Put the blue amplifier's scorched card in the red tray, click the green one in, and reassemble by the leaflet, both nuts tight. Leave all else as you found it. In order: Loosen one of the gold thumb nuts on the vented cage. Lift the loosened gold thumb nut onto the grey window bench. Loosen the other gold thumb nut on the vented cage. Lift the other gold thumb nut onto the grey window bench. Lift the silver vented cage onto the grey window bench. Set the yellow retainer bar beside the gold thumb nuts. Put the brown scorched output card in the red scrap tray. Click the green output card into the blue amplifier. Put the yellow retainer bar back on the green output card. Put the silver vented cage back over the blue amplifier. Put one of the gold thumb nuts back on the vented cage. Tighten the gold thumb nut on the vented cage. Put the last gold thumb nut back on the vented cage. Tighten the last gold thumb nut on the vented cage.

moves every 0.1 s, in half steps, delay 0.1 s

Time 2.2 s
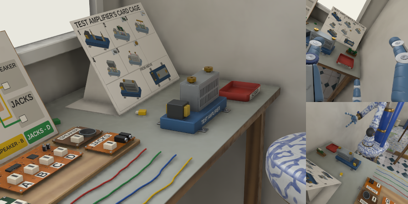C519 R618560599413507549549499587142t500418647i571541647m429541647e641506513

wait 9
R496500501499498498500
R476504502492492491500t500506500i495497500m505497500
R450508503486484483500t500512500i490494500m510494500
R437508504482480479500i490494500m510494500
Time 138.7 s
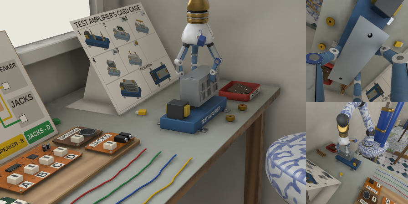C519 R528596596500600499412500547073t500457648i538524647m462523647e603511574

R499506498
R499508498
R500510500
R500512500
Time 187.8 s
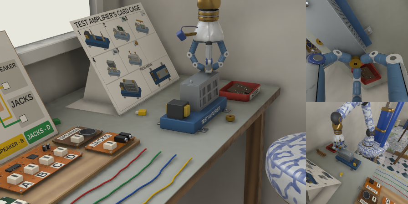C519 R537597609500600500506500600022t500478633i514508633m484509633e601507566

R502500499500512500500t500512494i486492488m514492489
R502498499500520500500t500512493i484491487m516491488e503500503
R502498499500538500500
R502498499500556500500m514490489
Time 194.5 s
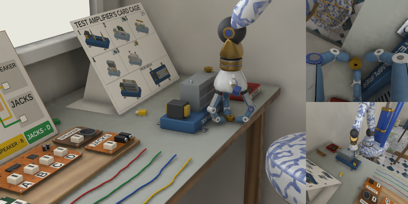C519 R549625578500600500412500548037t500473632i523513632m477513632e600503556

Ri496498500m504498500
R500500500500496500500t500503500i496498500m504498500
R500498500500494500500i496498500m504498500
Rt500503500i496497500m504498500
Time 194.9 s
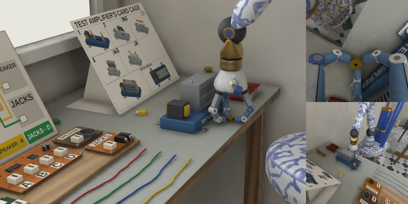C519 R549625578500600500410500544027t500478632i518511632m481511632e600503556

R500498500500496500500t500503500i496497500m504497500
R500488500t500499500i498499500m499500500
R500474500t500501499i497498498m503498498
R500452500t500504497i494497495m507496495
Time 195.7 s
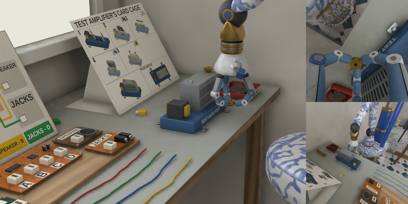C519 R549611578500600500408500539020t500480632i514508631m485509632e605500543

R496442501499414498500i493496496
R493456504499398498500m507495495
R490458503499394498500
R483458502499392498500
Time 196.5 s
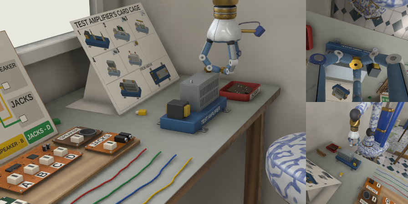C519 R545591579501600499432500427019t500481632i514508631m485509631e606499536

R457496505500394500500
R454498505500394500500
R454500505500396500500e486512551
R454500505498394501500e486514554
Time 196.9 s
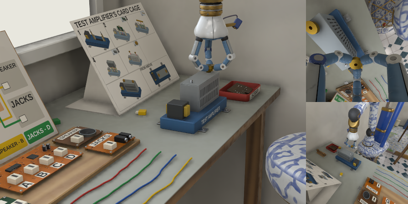C519 R536589580501600500503500400019t500481632i514508631m485509631e603500545

R457500505498396501500e485514553
R461500504501406502500e487514546
R467500505501420502500e489514539
R481498503500454500500
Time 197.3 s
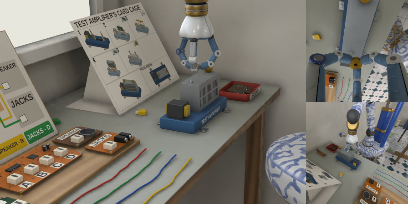C519 R526589581501600500576499435019t500481632i514508631m485509631e599503556

R493498501500484500500
hold
R500500500500500503500
hold
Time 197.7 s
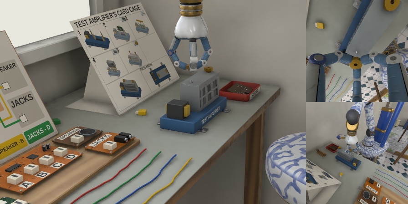C519 R523589581501600500588499453019t500481632i514508631m485509631e598505560

Rt500506496i494495496m506495496
hold
R503510500
R506522500
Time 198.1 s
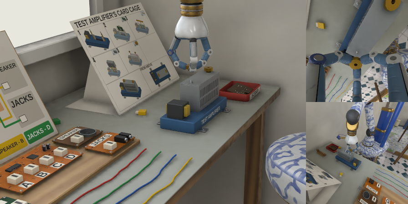C519 R523589581500600500588500453019t500481632i514508631m485509632e599504559

R504524502
R501520502
R501518502
R501514502
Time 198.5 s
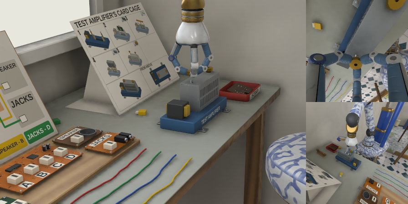C519 R524594581500600500588500452019t500481632i514508631m485509632e598505560

R500506500
hold
hold
hold
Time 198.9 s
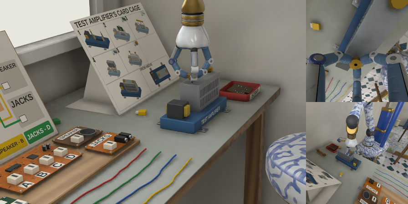C519 R524595581500600500588500452019t500481632i514508631m485509632e598505561

R500500500
R500502500
R500504500
R500506500
R500506500
R500508500m505494496
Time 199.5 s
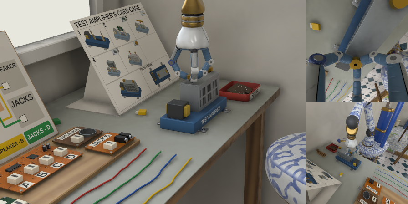C519 R524596582500600500588500452019t500481632i514508631m485509632e598505561

R500506500
hold
R500500500
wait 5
R499500498500516500500t500507496m507494496
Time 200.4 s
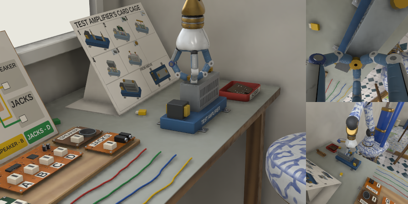C519 R524597582500600500588500452019t500481631i514508631m485508631e598506562

R500500497500536500500i493495496
R500500497500572500500i492495495m507493495
R499500498500604500500
R497500497500620500500
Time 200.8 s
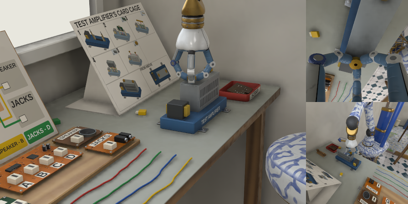C519 R524597581500600500578500438019t500481631i514507631m485509631e597505560

R496500498500624500500
R497500500500622500500
R496500501500624500500
R496500501500624500500
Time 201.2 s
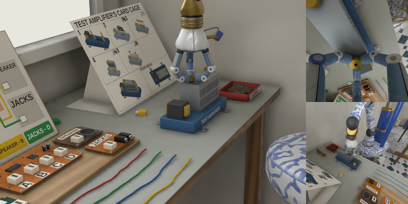C519 R523597581501600500493500400019t500480631i514507631m485508631e595504556

R497500503500622500500
R495500504500622500500
R495500504501622502500
R498500504501624502500
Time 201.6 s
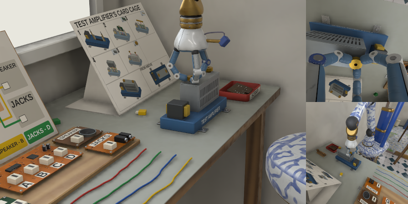C519 R523597581501600499418500442019t500480631i514507631m485508631e593504554

R498500504500624500500
R500500506500624500500
R500500506501624502500
R501500504501624502500
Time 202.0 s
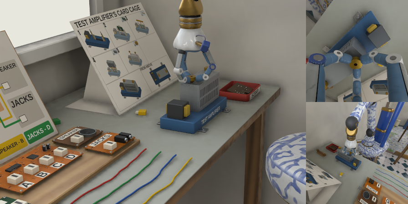C519 R523597582500600499404501528019t500480631i514507631m485508631e592504552

R501500504500622500500
R503500503500624500500
R503500503501624502500
R504498502501622502500
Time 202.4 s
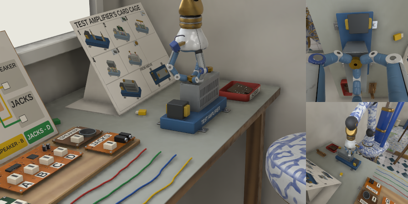C519 R523597582500600500462501592019t500480631i514507631m485508631e591504550

R504498502501624502500
R503500500500624500500
R504500499500624500500
R503500497500622500500
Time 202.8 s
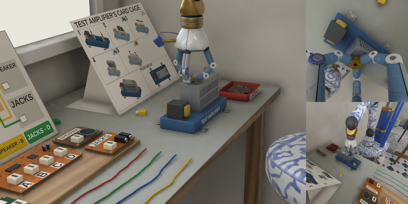C519 R523597582500600500548500588019t500480631i514507631m485508632e590503548

R503498497501624502500
R500498497501624502500
R500500497500614500500
R500500497500574500500
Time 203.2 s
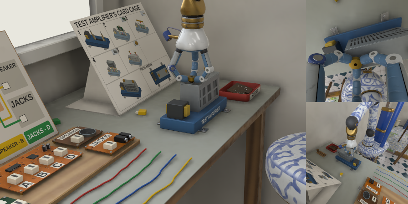C519 R524597582500600500598500518019t500480631i514507631m485508632e590503546

R499498498500528500500
hold
hold
Rt500506497i495496497m505494497
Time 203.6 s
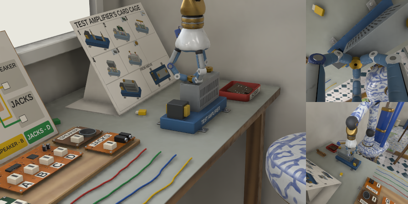C519 R524597582500600500599500485019t500480631i514508631m485508632e590503546

R500500500500494500500t500502499i498498499m502498499
R500500500500484500500t500499500i501500500m499500500
R500500500500470500500t500499500i501501500m499501500
R498500501502434499500t500498500i501501500m499501500
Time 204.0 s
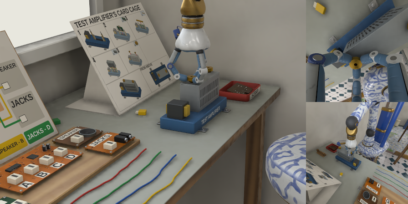C519 R524597582500600500600500490021t500479632i515508632m484508632e590503546

R498500501502398499500t500498500i502501500m498501500
R498500501499382498500t500496499i503501499m497502499
R500500500499378498500m497502499
R500500500500378500500t500499500i503501500m497502500
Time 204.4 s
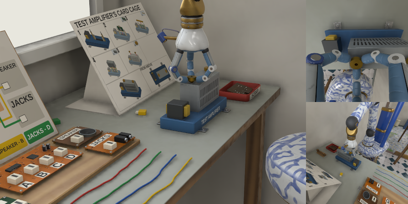C519 R524597582501600500580499561027t500476631i517510632m482510632e590503547

R500498500500376500500i503502501
R500498503499374498500t500501501m499501501e507502515
R498500501499378498500
R498500501497378500500
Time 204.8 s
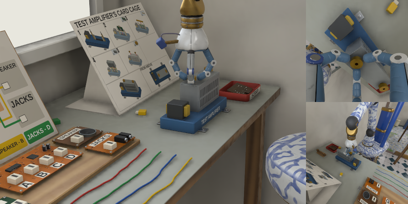C519 R523597582500600500502500600032t500476632i520512632m479512632e591503548

R499500498500378500500
R500500500500376500500
R499500498499374498500
R499500498499376498500
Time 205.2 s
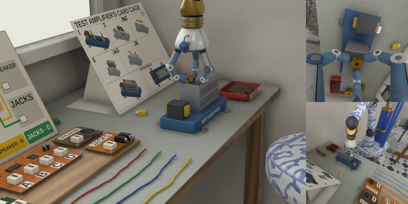C519 R523597582500600500424500564032t500476632i520512632m479512633e592504550

R500500500500378500500
R500500500500378500500
R500500500499378498500
R500500500499378498500
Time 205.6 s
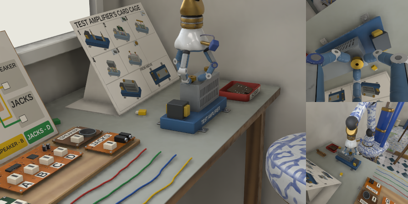C519 R523597582500600500402500481032t500476632i520512632m479512633e593504552

R502498499500376500500
R502498499500376500500
R502500499500376500500
R500500500500378500500e509502519
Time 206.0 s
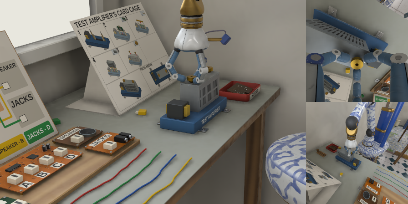C519 R523597582500600499453500412032t500476632i520512632m479512633e594504554

R500500500500376500500
R501500502500376500500
R502500499500376500500
R503500500502378499500
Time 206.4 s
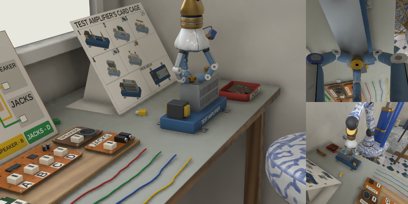C519 R523597582500600500540500408032t500476632i520512632m479512633e595505558

R501500502502386499500
R501500502500428500500i501500500
R500500500500472500500
hold
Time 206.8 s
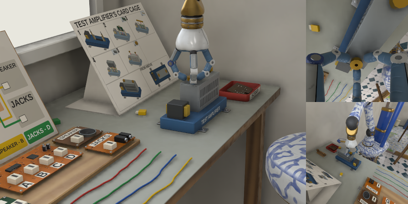C519 R524597582500600500588500452032t500476632i521512632m479512633e597505561

hold
R502500499500502500500t500503500i498499500m502499500
R503498497500504500500t500505500i496498500m504498500
R503498497500506500500i496498500m504498500
